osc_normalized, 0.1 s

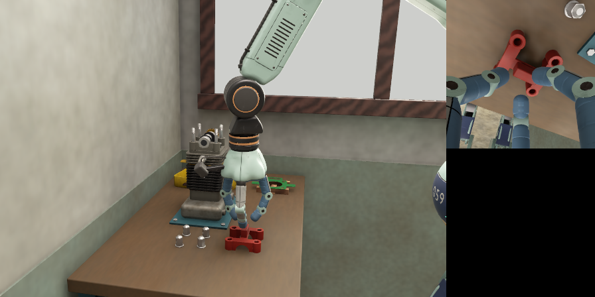R 495 8 66, -3 -3 -100, -17 -98 4, 28, tips 0 -22 147, 19 11 147, -19 11 146. Base. Camera 520 792 411, 2 -97 -25, -100 -3 1

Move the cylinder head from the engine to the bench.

[0.012, -0.021, 0.074, 0.017, -0.006, 0.007, -0.07, 0.000, -0.075, 0.000, 0.066, 0.037, 0.000, -0.067, 0.040, 0.000, 0.000, 0.000, 0.000]
